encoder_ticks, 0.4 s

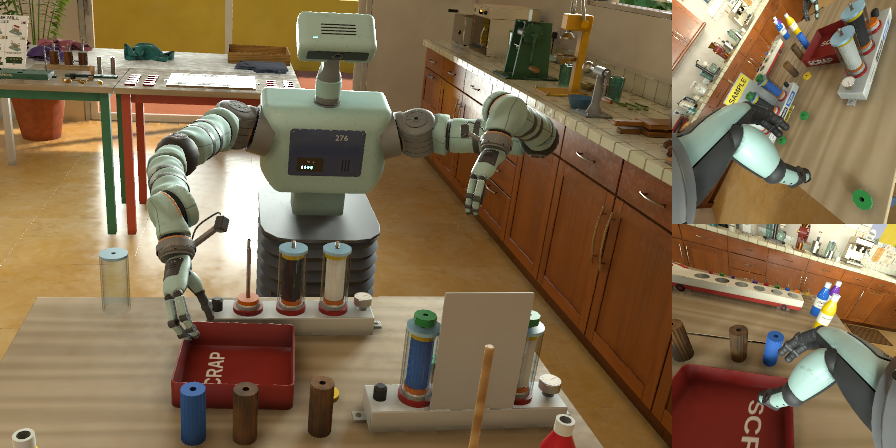R joints 94 47 -76 36 108 -48 55, 799 -278 936, 20 46 -87, 91 -41 0, 52, tips 13 7 105, 20 71 105, 5 72 105. L joints 74 84 -33 110 118 -89 43, 525 261 1050, 0 0 -100, -87 50 0, 56, tips 12 -5 104, 20 -74 105, 5 -73 105. Torso joints 173. Base. Camera 1814 -223 1518, -92 14 -37, 13 99 7
3116,2581,1179,2459,3276,1505,2677,52,13,7,105,20,71,105,5,72,105,2886,2999,1669,3302,3392,1035,2541,56,12,-5,104,20,-74,105,5,-73,105,173,0,0,2048

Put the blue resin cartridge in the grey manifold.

3115,2558,1189,2417,3289,1499,2648,52,13,7,105,20,71,105,5,72,105,2888,2989,1664,3291,3388,1032,2537,56,13,-5,104,20,-74,105,5,-74,105,173,11,0,2048
